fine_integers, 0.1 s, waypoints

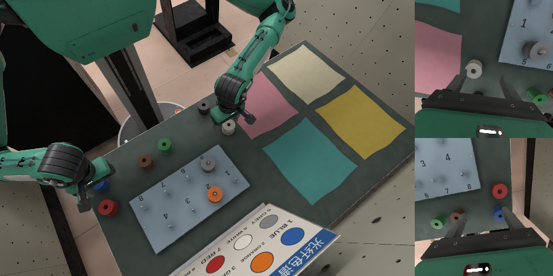R 433 -248 955, 1 1 -100, 0 -100 -1, 85. L 451 202 903, 1 0 -100, 0 -100 0, 79. Base. Camera 739 -59 1610, -36 22 -91, 56 83 -2
43263,-24798,95524,-31364,-2,-121,8480,45070,20233,90251,31396,75,133,7877,0,0,0

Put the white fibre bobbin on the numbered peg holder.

43259,-24810,95520,-31412,3,20,8480,43523,22990,87478,31421,-2,-18,7877,69,-25,5
